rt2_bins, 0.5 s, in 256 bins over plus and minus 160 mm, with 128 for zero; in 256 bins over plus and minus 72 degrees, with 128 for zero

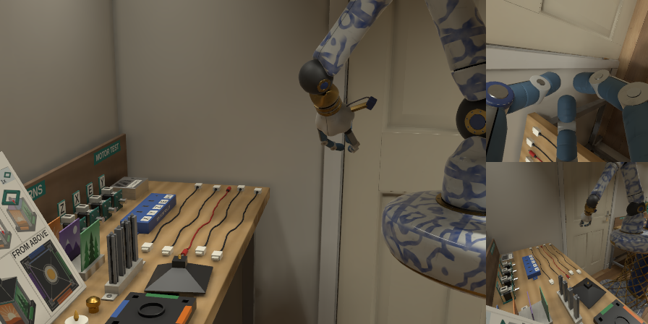R 401 -146 204, -1 -70 -71, 0 71 -70, 14, tips 0 -15 147, 13 8 146, -13 7 146. Base. Camera -140 1158 510, 53 -81 -25, -84 -54 0

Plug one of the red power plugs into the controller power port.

0 128 128 128 128 128 128 229 128 128 128 128 128 128 128 128 128 206 83 141
